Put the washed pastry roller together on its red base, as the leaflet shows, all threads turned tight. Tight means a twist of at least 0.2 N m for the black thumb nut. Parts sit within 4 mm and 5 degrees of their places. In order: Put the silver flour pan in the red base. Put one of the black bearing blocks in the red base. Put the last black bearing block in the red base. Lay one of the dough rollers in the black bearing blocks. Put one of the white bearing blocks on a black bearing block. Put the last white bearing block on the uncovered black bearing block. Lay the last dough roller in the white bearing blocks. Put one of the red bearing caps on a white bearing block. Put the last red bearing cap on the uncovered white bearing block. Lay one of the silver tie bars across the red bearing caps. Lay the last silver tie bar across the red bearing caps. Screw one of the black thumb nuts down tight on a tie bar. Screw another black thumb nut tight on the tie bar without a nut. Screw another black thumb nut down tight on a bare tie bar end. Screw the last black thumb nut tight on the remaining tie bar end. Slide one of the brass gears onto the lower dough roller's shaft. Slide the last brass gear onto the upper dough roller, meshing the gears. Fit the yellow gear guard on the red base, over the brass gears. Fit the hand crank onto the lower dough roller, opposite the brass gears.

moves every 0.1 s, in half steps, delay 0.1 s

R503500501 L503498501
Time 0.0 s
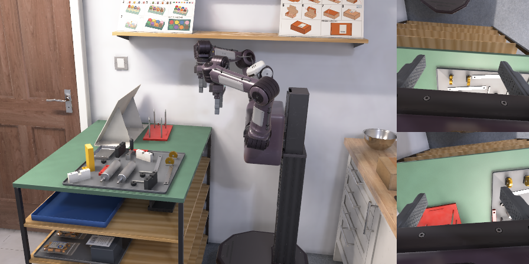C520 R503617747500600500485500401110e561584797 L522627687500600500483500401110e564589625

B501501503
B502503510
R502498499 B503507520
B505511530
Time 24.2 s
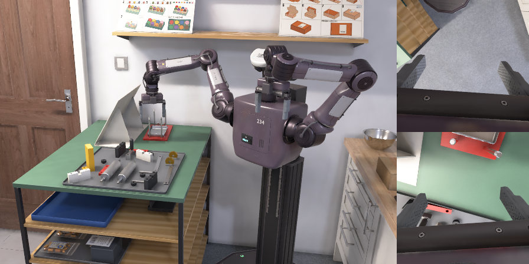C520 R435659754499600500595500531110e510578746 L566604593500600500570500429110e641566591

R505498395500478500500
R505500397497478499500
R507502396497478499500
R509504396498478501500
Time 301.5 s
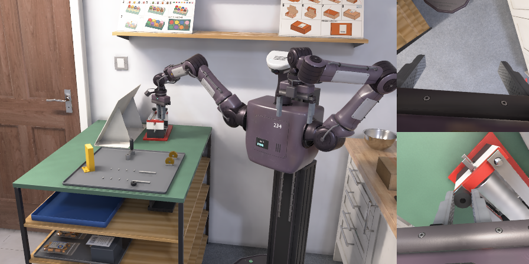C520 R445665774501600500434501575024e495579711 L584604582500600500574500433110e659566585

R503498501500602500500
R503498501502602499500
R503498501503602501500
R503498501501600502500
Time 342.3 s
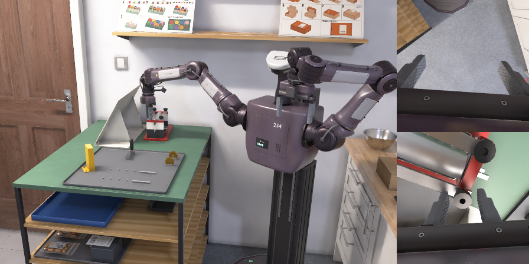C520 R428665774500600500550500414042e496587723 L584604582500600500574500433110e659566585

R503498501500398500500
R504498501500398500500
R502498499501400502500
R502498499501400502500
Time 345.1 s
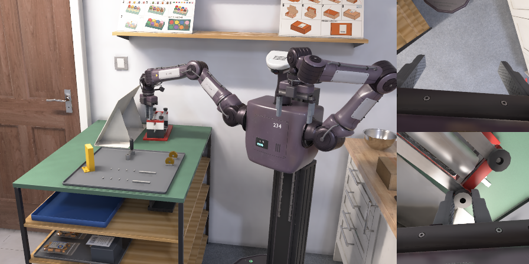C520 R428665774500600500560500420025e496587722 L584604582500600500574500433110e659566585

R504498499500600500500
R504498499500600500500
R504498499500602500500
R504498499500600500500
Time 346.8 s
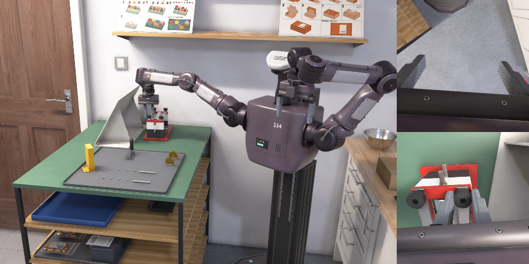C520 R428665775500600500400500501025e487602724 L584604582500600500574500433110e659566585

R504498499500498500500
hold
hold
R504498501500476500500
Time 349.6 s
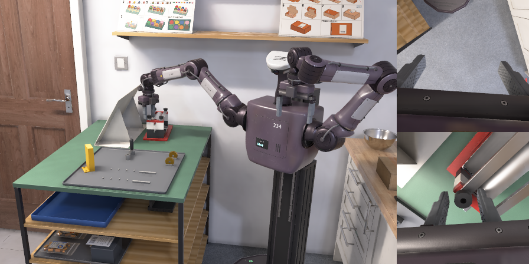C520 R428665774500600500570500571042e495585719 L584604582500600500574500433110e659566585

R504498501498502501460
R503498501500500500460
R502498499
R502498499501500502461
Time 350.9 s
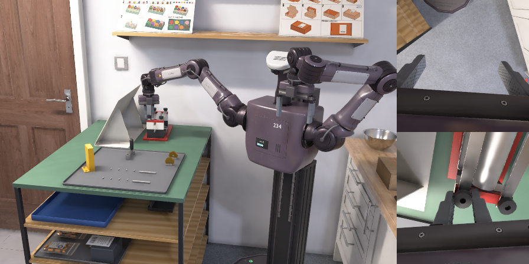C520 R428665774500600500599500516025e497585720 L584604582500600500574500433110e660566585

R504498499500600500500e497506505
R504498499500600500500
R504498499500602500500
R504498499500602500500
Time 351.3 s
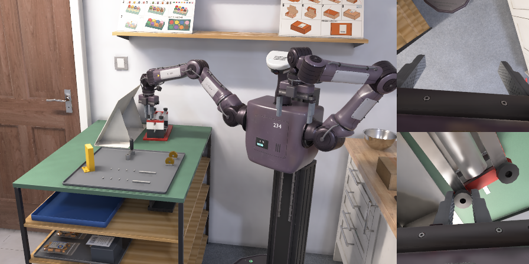C520 R428665774500600500581500441025e497586722 L584604582500600500574500433110e660566585

R504498499500600500500
R504498499500600500500
R504498499500600500500
R504498499500600500500e489520506
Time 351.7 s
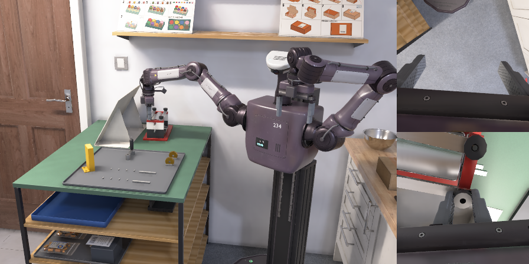C520 R428665774500600500516500401025e495589724 L584604582500600500574500433110e660566585

R504498499500600500500
R504498499500600500500
R504498499500602500500
R504498499500602500500
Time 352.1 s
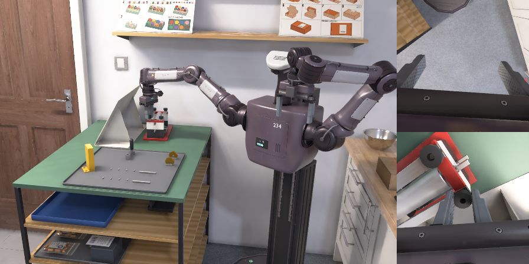C520 R428665774500600500442500419025e493594725 L584604582500600500574500433110e660566585

R504498499500600500500e483528499
R504498499500600500500
R504498499500578500500
R504498499500536500500
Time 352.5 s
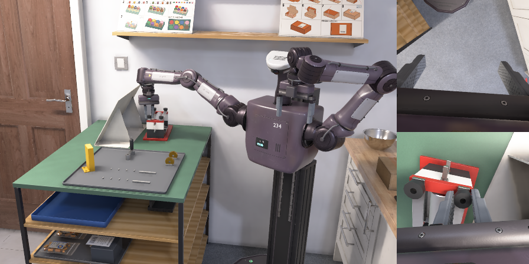C520 R428665774500600500401500484025e489600725 L584604582500600500574500433110e660566585

hold
hold
R504498499500500500517
hold
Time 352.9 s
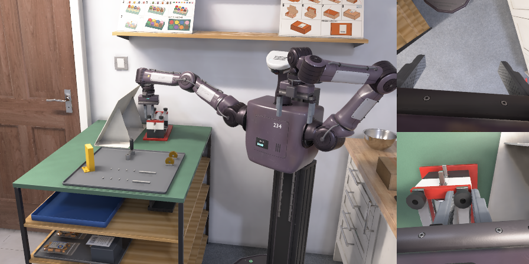C520 R428665774500600500400500501025e487602724 L584604582500600500574500433110e660566585

hold
hold
R504498501500492500500
R504498501500456500500
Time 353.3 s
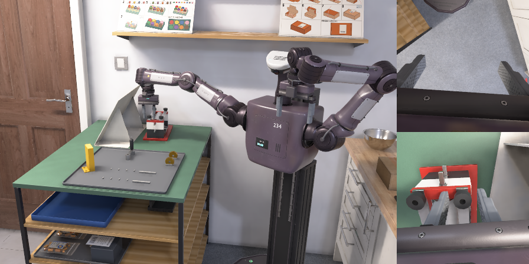C520 R428665774500600500400500500042e487602724 L584604582500600500574500433110e659566585

R504498499500418500500
R504496499501402502500
R504498499501398502500
R504498501500398500500
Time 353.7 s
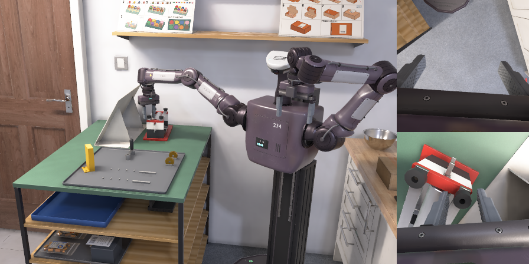C520 R428665774500600500419500442042e490597725 L584604582500600500574500433110e659566585

R504498501500400500500
R503498501500400500500
R503498501500400500500
R502496499501398502500
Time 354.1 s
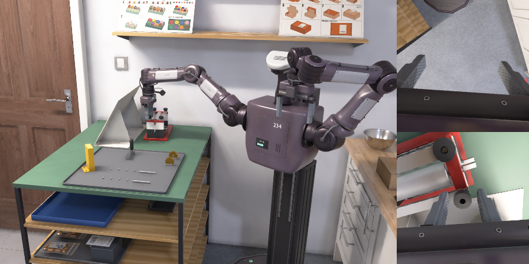C520 R428665774500600500484500401042e494592725 L584604582500600500574500433110e659566585

R504498499501398502500
R504498501500400500500
R503498501500400500500
R503498501501400502500
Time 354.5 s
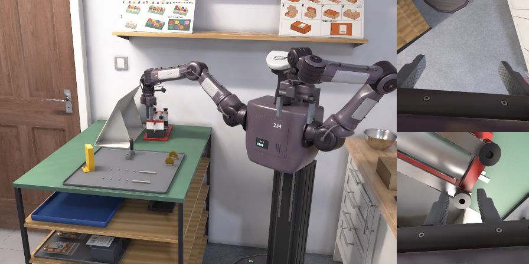C520 R428665774500600500559500419042e496588723 L584604582500600500574500433110e659566585

R502498499501400502500
R502496499501400502500
R504498501500400500500
R504498501500400500500
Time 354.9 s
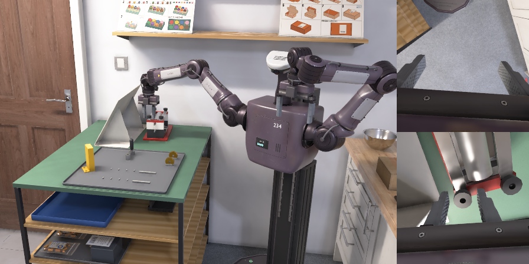C520 R428665774500600500599500484042e497585721 L584604582500600500574500433110e659566585

R502498499500400500500
R502496499500400500500
R503496501501406502500
R503498501499442503500
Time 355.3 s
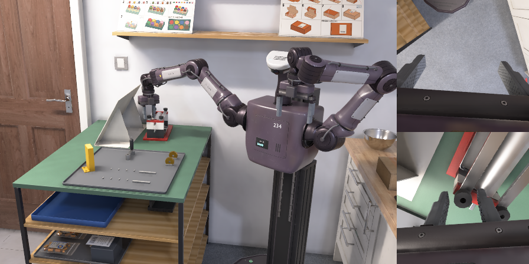C520 R428665774500600500581500558042e496585719 L584604582500600500574500433110e659566585

hold
hold
R502498499500502500460
R502498499500500500460
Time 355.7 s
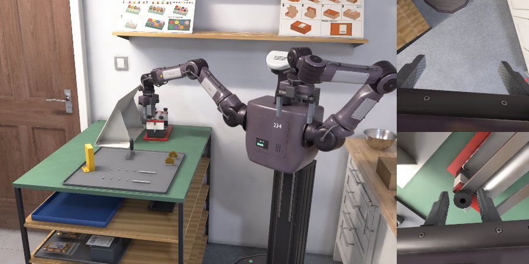C520 R428665774500600499571501571042e496585719 L584604582500600500574500433110e659566585

R504498501500500500460
R504498501
R503498501500500500471
hold
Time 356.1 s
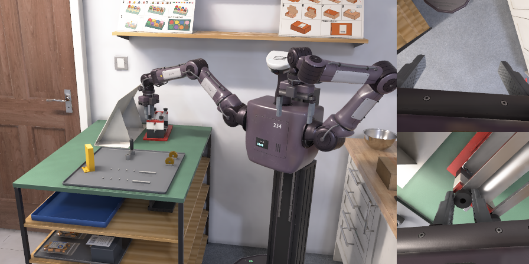C520 R428665774500600499571500571025e496585720 L584604582500600500574500433110e659566585

R502498499501508502500
R502498499500544500500
R502498499500582500500
R503498501500598500500
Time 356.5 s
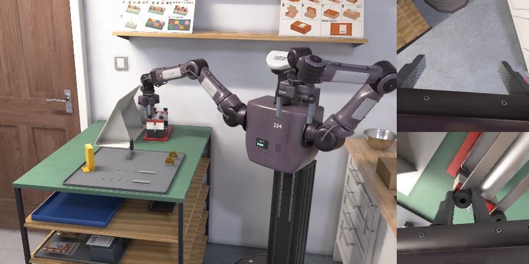C520 R428665774500600500585500552025e496585720 L584604582500600500574500433110e659566585

R503498501500602500500
R503498501500602500500e498502501
R503498501500602500500
R504498501500602500500
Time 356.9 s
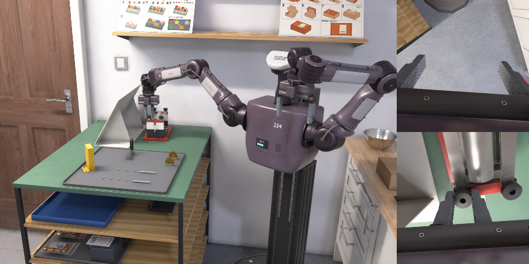C520 R428665774500600500597500477025e497585721 L584604582500600500574500433110e659566585

R504498499500600500500
R504498499500600500500
R504498499500600500500
R504498501500600500500
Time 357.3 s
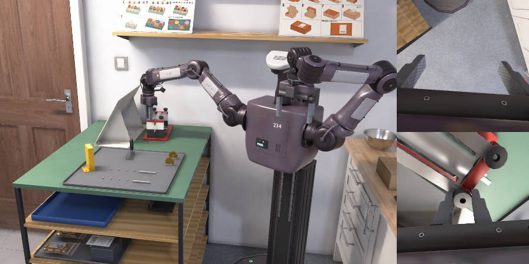C520 R428666774499600500552500415025e497586722 L584604582500600500574500433110e659566585

R504498501500600500500
R504498499500602500500
R504498499500602500500
R504498499500600500500
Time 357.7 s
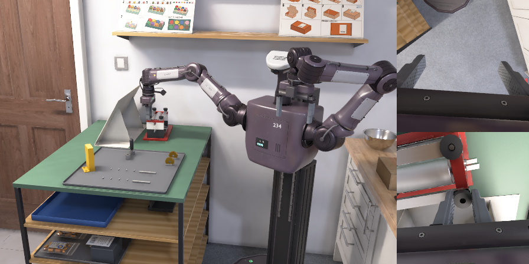C520 R428666774500600500476500403025e495590724 L584604582500600500574500433110e659566585

R504498499498600501500
R504498499498600501500
R504498499498600501500
R504498499498602501500
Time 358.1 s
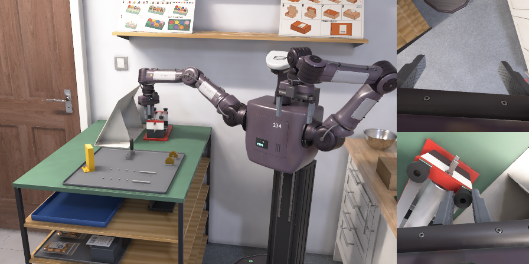C520 R428666775500600500415500448025e492596725 L584604582500600500574500433110e659566585

R504498499498594501500
R504498499500558500500
hold
hold
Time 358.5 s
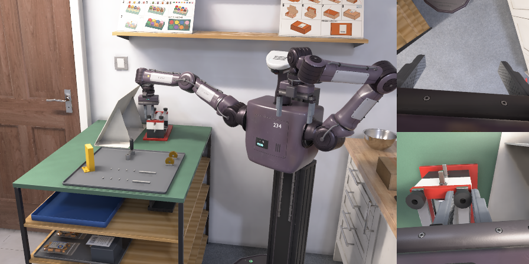C520 R428666775500600500400500501025e487602725 L584604582500600500574500433110e660566585

hold
R504498499500500500517
hold
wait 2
R504498499
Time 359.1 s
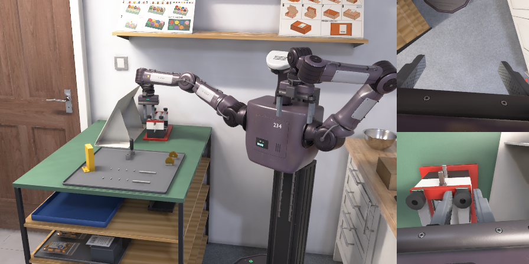C520 R428666774500600500400500501037e487602724 L584604582500600500574500433110e659566585

hold
R504498501500476500500e516480505
R504498501500434500500
R506496498499406503500
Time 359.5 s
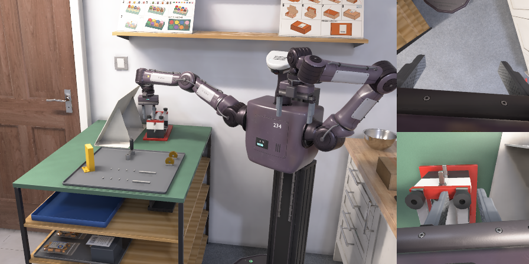C520 R428666774500600500400500493042e488600725 L584604582500600500574500433110e659566585

R504496499501400502500
R503498501500400500500
R503498501500398500500
R502498499500398500500
